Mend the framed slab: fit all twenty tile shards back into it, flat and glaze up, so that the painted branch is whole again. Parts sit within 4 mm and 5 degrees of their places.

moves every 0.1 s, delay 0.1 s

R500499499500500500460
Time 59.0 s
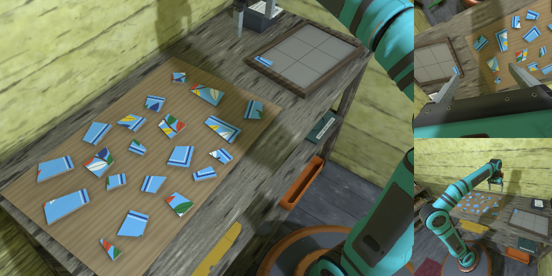C550 R530640464500600500429500430110

R498499498500501500460
R494500497500502500463
R487502495500504500500
R478505493500506500500
R466508490500509500500
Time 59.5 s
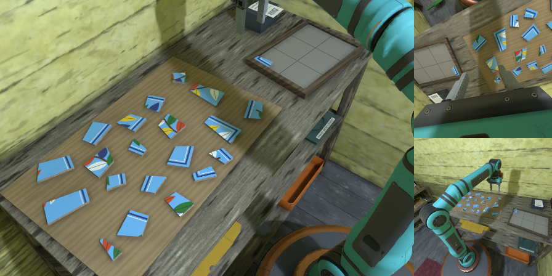C550 R526641463500600500426500432067

R455512487500513500500
R444516484500516500500
R436519481500518500500
R430522480500520501500
R428525479500520501500
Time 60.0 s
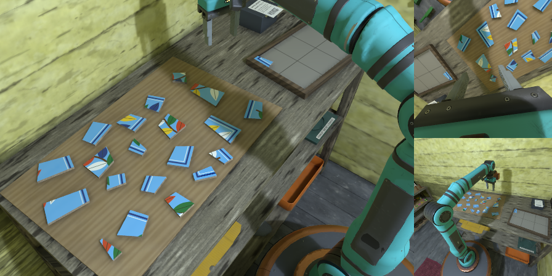C550 R506647458501600500415501448067

R427527479500521501500
R427529479500521501500
R428531479500520501500
R428533479500520501500
R430534480500520500500
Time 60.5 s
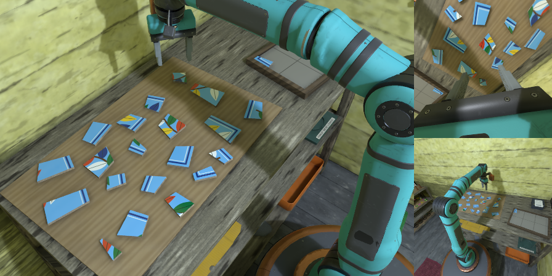C550 R475659449500600500403500475067

R430535480500520500500
R432538481500520501500
R433540481500519501500
R435542481500518501500
R436544482500518501500
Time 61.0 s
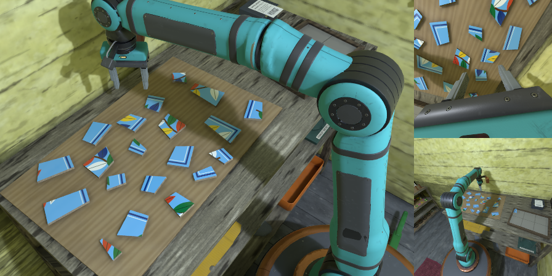C550 R446675441501600500400500504067

R440546483500517501500
R445546485500516501500
R454545487500513501500
R464543490499511500500
R476536493499507500500
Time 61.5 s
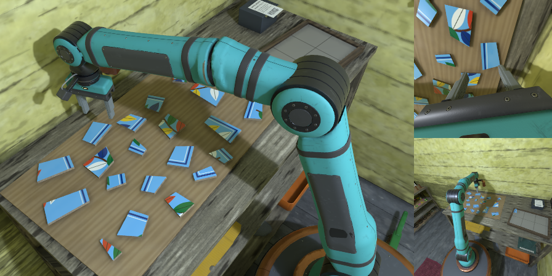C550 R423695434500600501404500527067

R485529496500505501500
R493519498500502501500
R498512498
R500506499
hold
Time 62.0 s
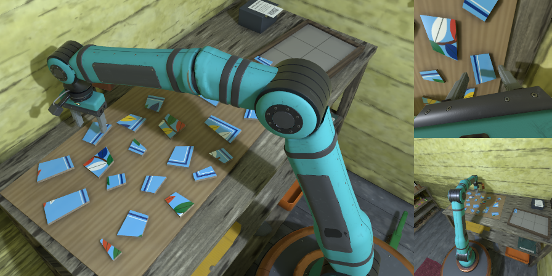C550 R417705433500600500405500532067

hold
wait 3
R502497500
hold
R502497500
hold
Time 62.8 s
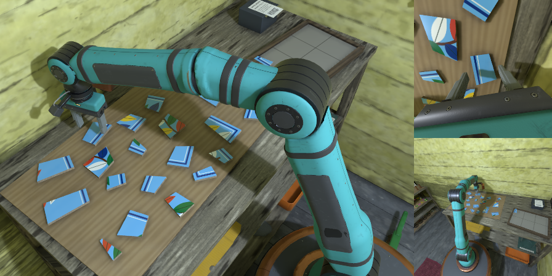C550 R417705433500600500405500532067

hold
R502502500
R503507500
R503513501
R502516501
R502514500
R501510500
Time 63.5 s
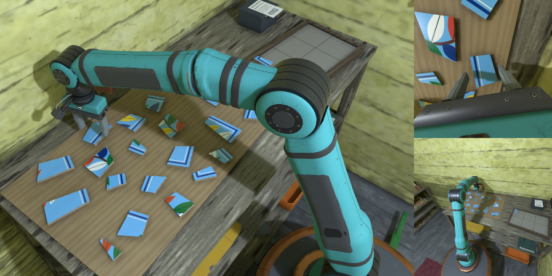C550 R418710433500600500405500532067

R501504500
R501501500
hold
hold
R501498500500501500481
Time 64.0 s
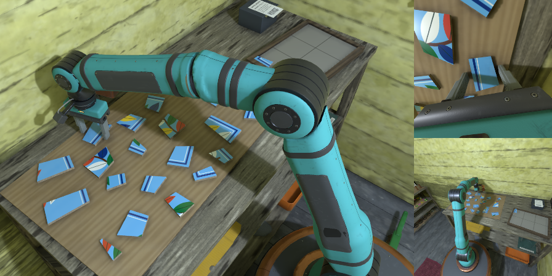C550 R418712433500600500405500532067

hold
hold
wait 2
R501495500500500500495
R501490500
R502485500
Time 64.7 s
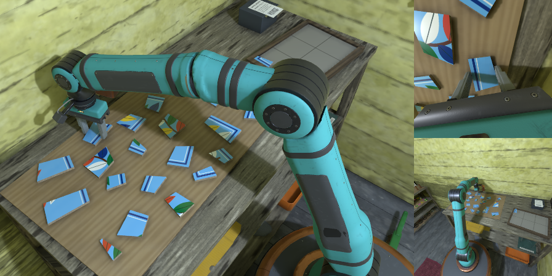C550 R418712433500600500405500533052

R502483500
R502487500
hold
hold
hold
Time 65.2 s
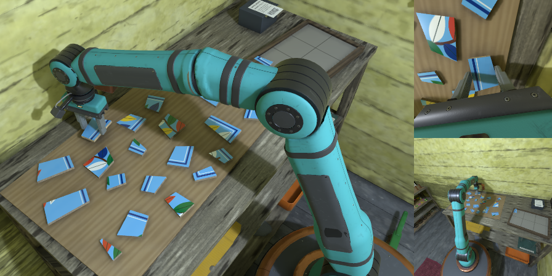C550 R418707433500600500405500533052

R502494501500499500500
R505490502500497501500
R513485508500493501500
R523483514500488500500
R536482524500481500500
R548483531500474500500
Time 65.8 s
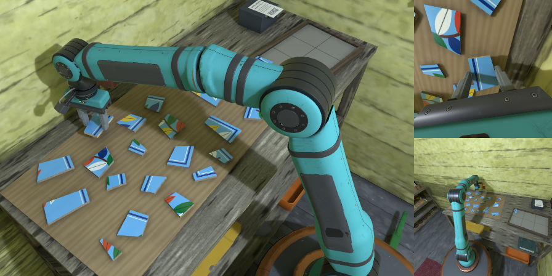C550 R421704435500600500403500526052

R559484538500468500500
R565486542501465500500
R569488545501462500500
R571490546501461500500
R572492547500460500500
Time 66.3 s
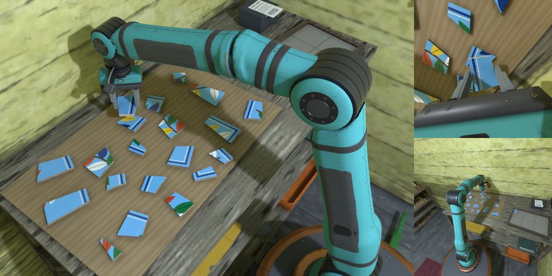C550 R447698453500600500403500476052

R573493547500460500500
R572494547501460500500
R572495547501460500500
R572496547501460499500
R572497547501460499500
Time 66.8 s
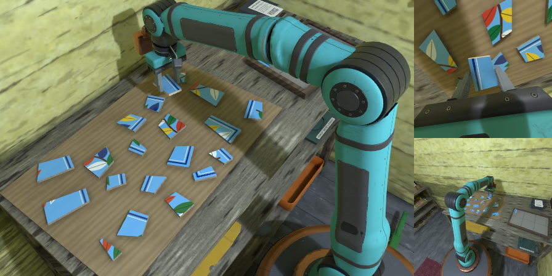C550 R473696471499600500428499431052

R572498547501460499500
R572499547500460500500
R572500547500460500500
R572500547500460500500
R571501546501460499500
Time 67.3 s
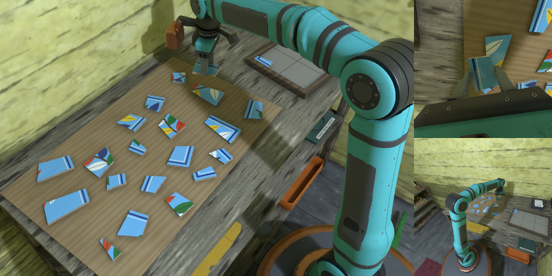C550 R503696491499600500477499403052

R571502546501461499500
R571504546501461499500
R570506546501461499500
R568508545501462499500
R565509543500463499500
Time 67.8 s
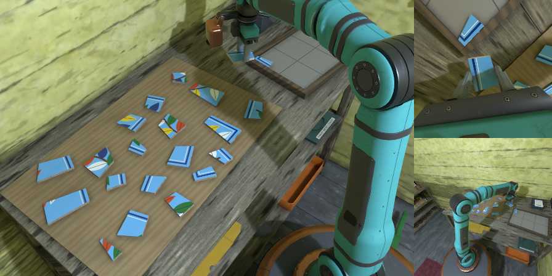C550 R532697511499600500534500406052

R558510538500467499500
R550511533500472499500
R537512524501479500500
R526512517501485500500
R515510509500491500500
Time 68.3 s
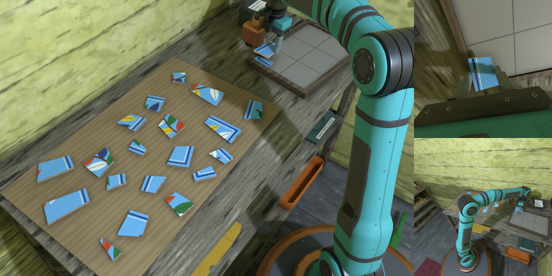C550 R556702527500600500572500430052

R507507505500495499500
R503503501
hold
hold
hold
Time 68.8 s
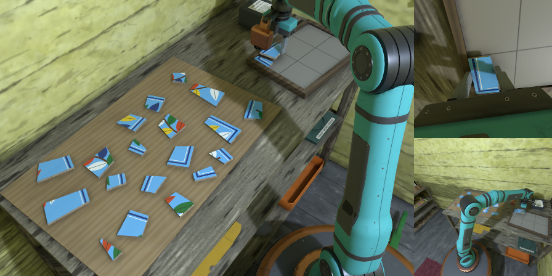C550 R560706529500600500577500436052

hold
hold
R499498498
hold
R499498498
R499499498
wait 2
R500498499
hold
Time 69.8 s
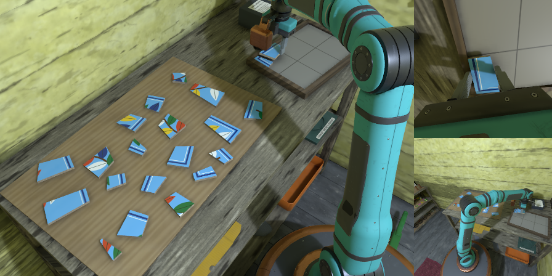C550 R559706529500600500577500436052

R500500500
R500502500
R500504500
R500505499
R499505499
R498504499
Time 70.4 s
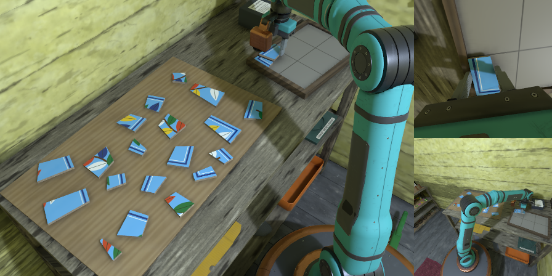C550 R559708529500600500577500436052

R498502499
R498501498
hold
hold
hold
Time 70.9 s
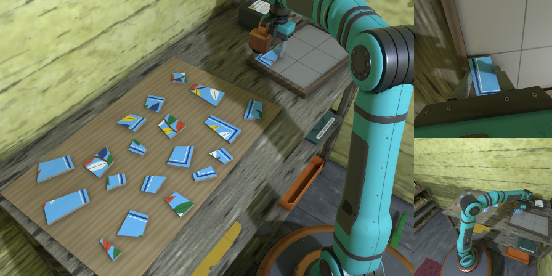C550 R558709529500600500577500436052

hold
R500499499500500500510
R500498499500500500506
hold
hold
R500495499
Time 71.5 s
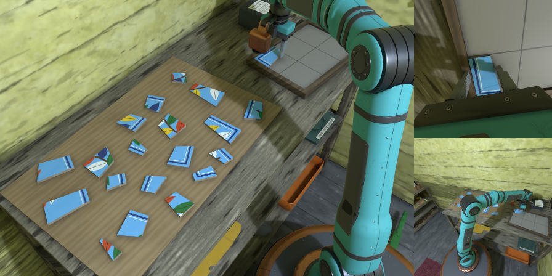C550 R558709529500600500577500436058

R500490499
R500484499
R500480499
R500482499
R500488499
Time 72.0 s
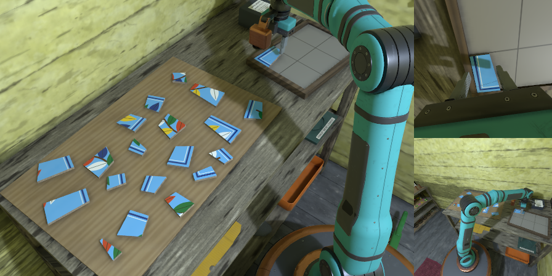C550 R558704529500600500577500436058

hold
hold
hold
R498495497501500500509
R496491494
R489488487
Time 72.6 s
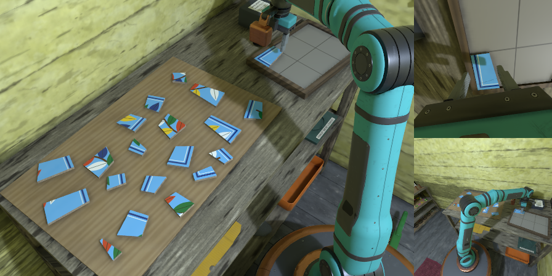C550 R558702529500600500577500436067

R481486479500501500500
R470486467500502500500
R460486458500503500500
R452486449500503501500
R447488443500503501500
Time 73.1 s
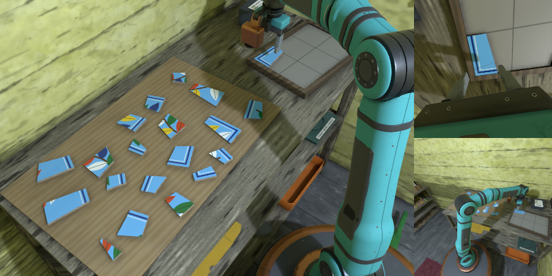C550 R549698520500600500576500435067

R444490440500504501500
R442492438500504500500
R442493438500504500500
R441494437499503500500
R441495437499503501500
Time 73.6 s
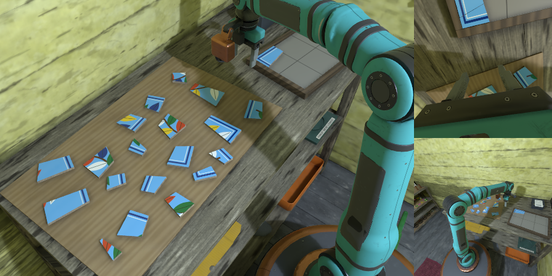C550 R527694496500600501572500431067

R441496437499504501500
R441497437500504501500
R441497437500504501500
R441497437500504501500
R441498437499504501500
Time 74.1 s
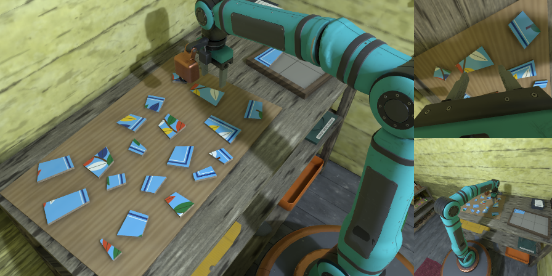C550 R502693470500600501569500427067

R441499437499503501500
R441500438499503501500
R441500438500503501500
R441501438500504501500
R441501437499504501500
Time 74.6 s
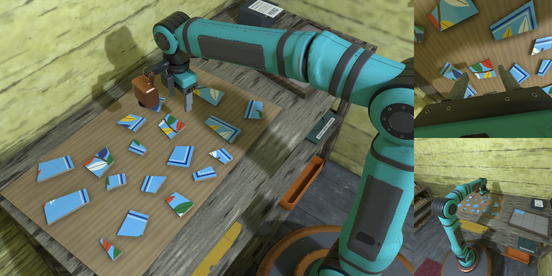C550 R478693444500600501565500424067

R441502437499504500500
R441503438499504500500
R441503438
R441505438499503501500
R441505438500504501500
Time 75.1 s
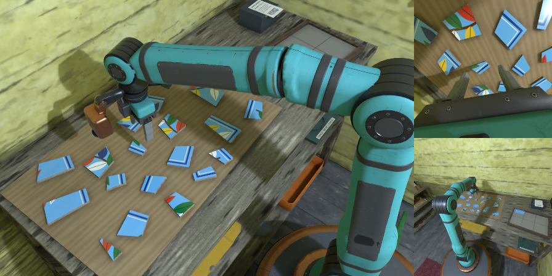C550 R454694418501600501560500420067

R441507438500504501500
R442508439500504501500
R444510441499503501500
R447511444499503501500
R452512450499503501500
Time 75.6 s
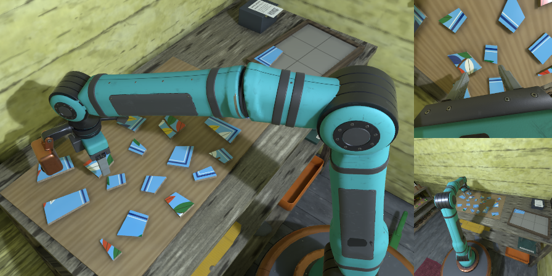C550 R430697392501600501556501417067

R459514457499503501500
R469514468
R478514477
R488511487500501500500
R495508493
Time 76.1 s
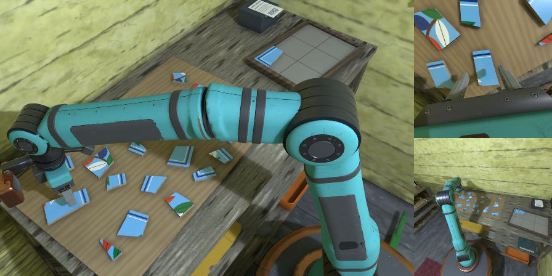C550 R414703375500600500553500415067

hold
hold
hold
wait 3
R502499502
hold
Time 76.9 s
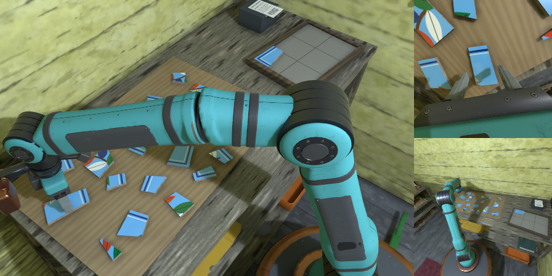C550 R412705373500600500553500415067

hold
hold
hold
R502502500
R502507501
R502513501
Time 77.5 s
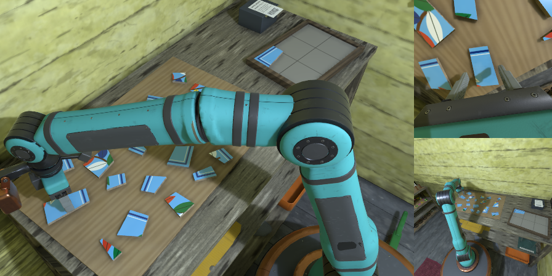C550 R412706374500600500553500415067

R502516501
R502514500
R501510500
R501505500
hold
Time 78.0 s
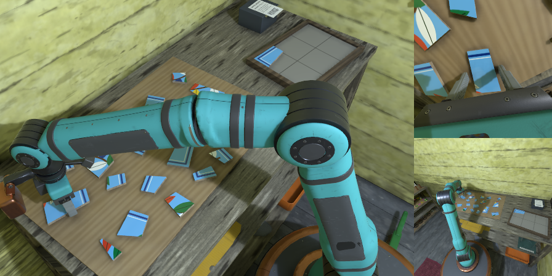C550 R413712374500600500553500415067

hold
hold
R501498500500500500481
hold
hold
hold
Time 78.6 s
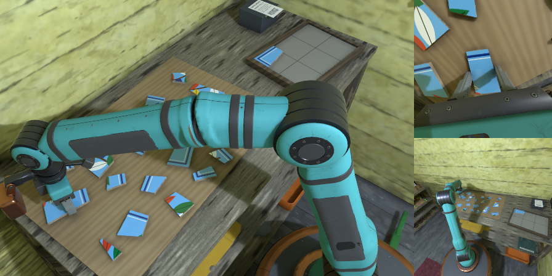C550 R413712374500600500553500415052

hold
R502495500500500501495
R502490500
R502485500
R501483500
R501487500
hold
